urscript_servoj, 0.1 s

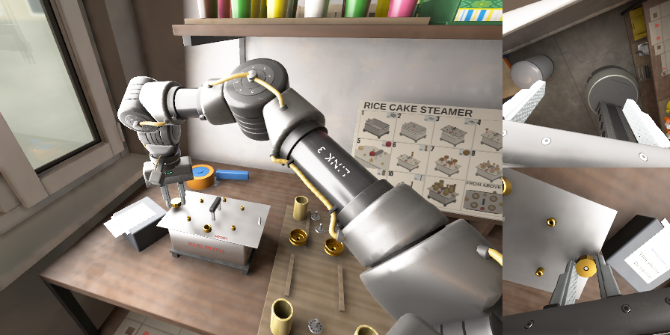R joints 112 7 -120 60 -77 32 159, 643 -158 133, 0 0 -100, 29 96 0, 26. L joints -9 135 30 126 -72 44 155, 361 396 281, 0 0 -100, 10 -99 0, 110. Torso joints 603. Base. Head -34 32. Camera 124 -51 541, 70 -48 -53, -56 -83 0
servoj([1.9500, 0.1158, -2.0885, 1.0556, -1.3485, 0.5518, 2.7690]) # right
rq_move(195) # right
servoj([-0.1561, 2.3485, 0.5236, 2.1959, -1.2514, 0.7628, 2.7045]) # left
rq_move(0) # left
set_torso([0.603])
set_base([0.000, 0.000, 0.0000])
set_head([-0.6001, 0.5527])

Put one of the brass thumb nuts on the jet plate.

servoj([1.9484, 0.1105, -2.0912, 1.0467, -1.3486, 0.5549, 2.7656]) # right
rq_move(167) # right
set_base([0.000, 0.000, 0.0001])
